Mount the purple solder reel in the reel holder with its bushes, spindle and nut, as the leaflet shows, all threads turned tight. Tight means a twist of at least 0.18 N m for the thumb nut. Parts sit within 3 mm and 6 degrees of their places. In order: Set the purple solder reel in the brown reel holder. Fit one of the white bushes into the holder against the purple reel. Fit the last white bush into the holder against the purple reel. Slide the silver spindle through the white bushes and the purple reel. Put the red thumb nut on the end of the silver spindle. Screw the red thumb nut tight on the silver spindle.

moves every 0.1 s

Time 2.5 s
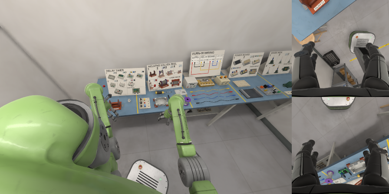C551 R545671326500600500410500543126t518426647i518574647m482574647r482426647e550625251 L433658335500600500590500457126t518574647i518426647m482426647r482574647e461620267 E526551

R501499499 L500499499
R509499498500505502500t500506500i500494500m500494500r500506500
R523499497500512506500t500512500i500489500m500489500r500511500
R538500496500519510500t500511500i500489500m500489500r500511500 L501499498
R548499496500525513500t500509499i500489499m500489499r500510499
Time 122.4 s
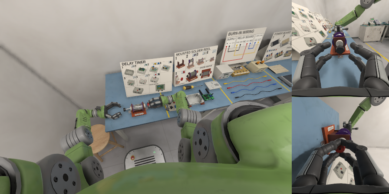C558 R510670338403514478486401497000t519497646i518504646m482501645r482494647e557618289 L452667325598502519519505402048t518532647i518468647m482468646r482532647e427618264 E487557

L500500498493495495500
L500499499497498498500
L500500499
hold
L500499499500500500500
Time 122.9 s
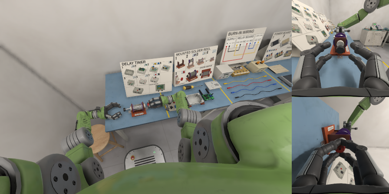C558 R510670338403514478486401497000t519497646i518504646m482501645r482494647e557618289 L452667325598500522522500402048t518532647i518468647m482468646r482532647e427619263 E487557

hold
hold
Re500499501 L505504499t500495500i500505500m500505500r500495500e504509497
L510509500
L514509501t500495500i500505500m500505500r500495500
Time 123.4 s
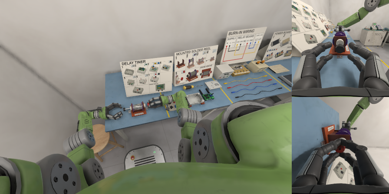C558 R510670338403514478486401497000t519497646i518504646m482501645r482494647e557617289 L455669325598500522522500402040t518528647i518472647m482472647r482528647e429621262 E487557

L514506502t500495500i500505500m500505500r500495500
L512504501t500495500i500505500m500505500r500495500
L510500501t500495500i500505500m500505500r500495500
Lt500495500i500505500m500505500r500495500
Lt500495500i500505500m500505500r500495500
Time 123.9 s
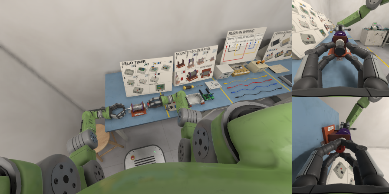C558 R509670338403514478486401497000t519497646i518504646m482501645r482494647e557617289 L459670326598500522522500402025t518520647i518479647m482479646r482521647e431623261 E487557

Lt500495500i500505500m500505500r500495500e503512495
Lt500495500i500505500m500505500r500495500e503512495
Lt500495500i500505500m500505500r500495500
Lt500495500i500505500m500505500r500495500
Lt500495500i500505500m500505500r500495500
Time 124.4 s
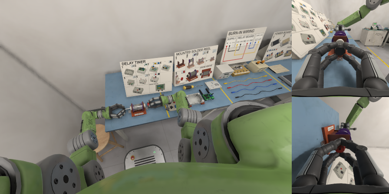C558 R510670338403514478486401497000t519497646i518504646m482501645r482494647e557617289 L459670326598500522522500402010t518512647i518486647m482486647r482514647e432623261 E487557

Lt500495500i500505500m500505500r500494500
Lt500495500i500505500m500505500r500494500
L501500499499500500500t500495500i500506500m500505500r500494500
L503500499491500498500t500496500i500501500m500505500r500494500
L505499500481500496500m500506499r500499499
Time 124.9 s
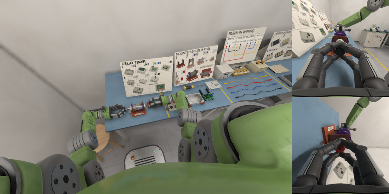C558 R510670338403514478486401497000t519497646i518504646m482501645r482494647e557617289 L460670326598500522522495403001t519507647i518490648m482491647r482508648e432623261 E487557

L507499500469500493500t500495498i500508497m500506497r500493497
L509499501459500491500t500492496i500515494m500512494r500488494
L510499502452500489500t500488493i500520491m500516491r500482491
L510500501448500488500i500518491
L510500501446500488500i500518491m500516492
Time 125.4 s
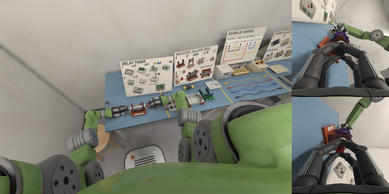C558 R510670338403514478486401497000t519497646i518504646m482501645r482494647e557617289 L465670327598500522513420442000t519504646i518493646m482494645r482505646e433620263 E487557

L509499501446500488500t499490495m500515493
L509499501445500488500
L508499501447500489500
L506499500455500490500
L504499500464500492500
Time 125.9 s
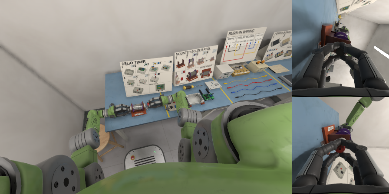C558 R509670338403514478486401497000t519497646i518504646m482500645r482495647e557617289 L469670328598500522495403522000t519504646i518493646m482494646r482505646e435620262 E487557

L503499499476500495500
L502499499487500497500
L502500499t500491496i500515493m500512494r500486493
L502500499499500500500i500516492m500514493r500484492
Lt499490495i500517492
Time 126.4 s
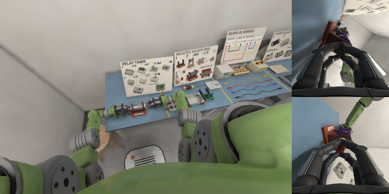C558 R510670338403514478486401497000t519497646i518504646m482501645r482494647e557617289 L469670328598500522490411545000t519504646i518493646m482494645r482505646e435620262 E487557

hold
hold
R498498499
R496498498e497503496
R495498498e497505494
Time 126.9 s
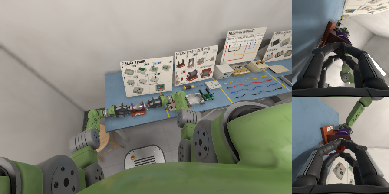C558 R508669338404514478486401497000t519497646i518504646m482501645r482494647e556617289 L469670328598500522490411545000t519504646i518493646m482494645r482505646e435620262 E487557

R496499498e497506495
R496499499e498506496 Le500500500
R496499498e498505496
R495499498e497506496 Le500499501
R495500498e498505496
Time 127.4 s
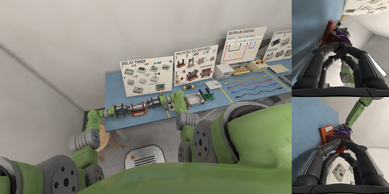C558 R506669337404514478486401497000t519497646i518504646m482500645r482494647e555620286 L469670328598500522490411545000t519504646i518493646m482494646r482505646e435620262 E487557

R497500498e499502498 Lm500515493
Re499501499
L501498500
hold
R500499499 Li500516492m500514493
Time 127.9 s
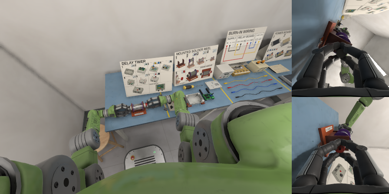C558 R506669337404514478486401497000t519497646i518504646m482501645r482494647e555621285 L469670328598500522490411545000t518504646i518493646m482494646r482505646e435620262 E487557

R502499499 Lt500495497i500511494m500509495r500491495
R504499500e501504500 Lt500505500i500499498m500498499r500502499e500499501
R506499500t499506498i500491496m500493497r500511495e502504500 Lt500512501i500492500m500491501r500511501
R506500500e502504500 Lt500512501i500491501m500490501r500511501
R505500499t499507497i500489495m500492496r500512494 L498499499t500511501r500511501
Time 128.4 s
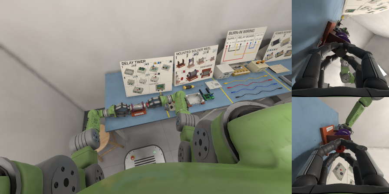C558 R508669338403514478486401497000t520497646i518504646m482501645r482494647e555622285 L469669328598500522490411545013t519515646i518486646m482486646r482514646e435620262 E487557

R504499499 L496500498t500505501
L494499497t500501500r500502500
Rt499504498i500493497m500496498r500508496 L495499497t500499500
L496499498r500499500
Rt499508496i500488494m500491496r500513494 L499500499
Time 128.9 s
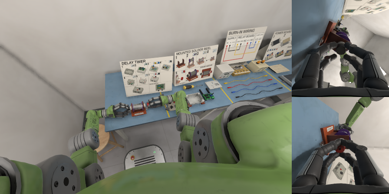C558 R509668338403514478486401497000t520497646i518504646m482501645r482494647e556622285 L467669328598500522490411545017t519517646i518484647m482483646r482517646e435620262 E487557

Rt499505498i500491496m500494498r500510496
Rt499508496i500487494m500491496r500514494
Lt500498500i500503500m500502500r500498500
L500499500t500495500i500505500m500505500r500496500e501503499
Rm500490495 L499499501i500505500r500496500e501504498
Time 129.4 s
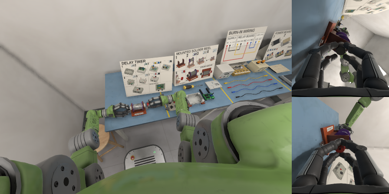C558 R509668338403514478486401497000t520498646i518504646m482501645r482494647e555622285 L467669328598500522490411545011t519513646i518487647m482486647r482514646e435620262 E487557

Lt500495500i500505500m500505500r500496500e501503499
Lt500495500i500505500m500505500r500496500
Rt499502499i500495498m500498499r500507497 Lt500495500i500505500m500505500r500496500
Lt500495500i500506500m500505500r500496500
Lt500501500i500501500m500505500r500495500
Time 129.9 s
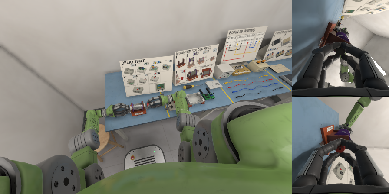C558 R509667338403514478486401497000t520497646i518504647m482501645r482495647e555622285 L467669328598500522490411545000t519508647i518492647m482491647r482510647e435620261 E487557

Rt499503498i500494497r500507496 L501499499t500497498i500506497m500505498r500495498
Rm500497498 Lt500491496i500513493m500512494r500488494
Rt499505498i500492497m500495498r500508496 Lt500490495i500515492m500513492r500487493
Rt499507497i500489495m500492496r500512494 L502499499
L503499500t499491496m500512494
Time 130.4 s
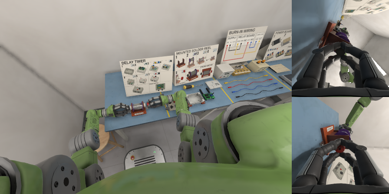C558 R509667338403514478486401497000t520497646i518503646m482501645r482494647e555622285 L468668328598500522490411545000t519506646i518494646m482494645r482507645e435620261 E487557

Rt499505498i500492496m500495498r500509496 L504499500i500513494
L504499500
L504500500
Rt499504498i500493497m500496498r500508496 L503500500
Ri500494497 Lt499490496i500515493m500514494r500487494
